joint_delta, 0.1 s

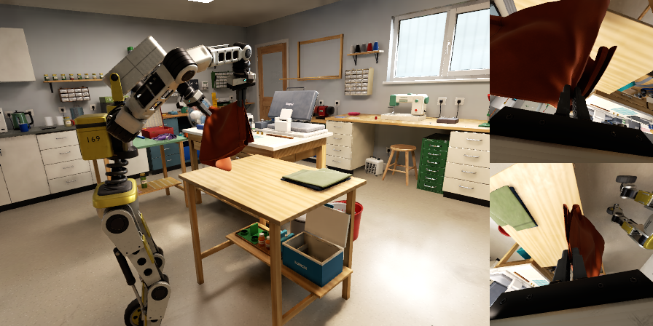R joints 136 28 -125 68 -35 84 106, 514 -151 464, 7 34 -94, -96 -22 -15, 7. L joints 136 25 -104 120 89 -81 -66, 420 61 412, 65 6 -76, -29 94 -18, 7. Torso joints 468. Base. Camera 86 -1297 549, 34 90 -27, 93 -36 -5

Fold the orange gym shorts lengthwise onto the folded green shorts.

R517471498478490547496501 L501497498516486501529499
